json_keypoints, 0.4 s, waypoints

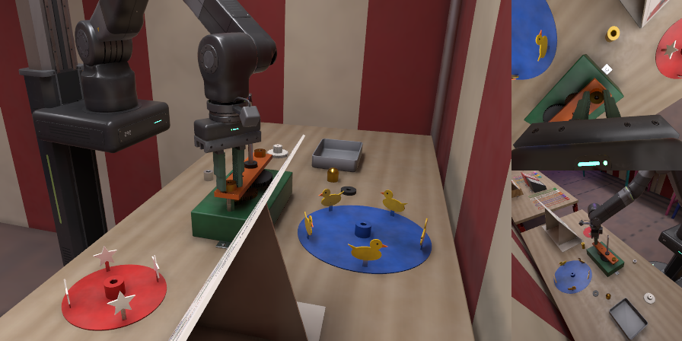R 603 -285 113, 0 0 -100, -52 -85 0, 24. Base. Camera 959 -911 426, -40 83 -38, 90 43 -1
{"arm": {"points": [602.9, -284.7, 233.0, 614.3, -266.0, 113.0, 591.4, -303.4, 113.1]}, "base": [0.0, 0.0, 0.000]}

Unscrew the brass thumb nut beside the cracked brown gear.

{"arm": {"points": [603.7, -284.3, 236.2, 623.6, -263.4, 116.1, 583.7, -305.3, 116.2]}, "base": [0.0, 0.1, 0.000]}
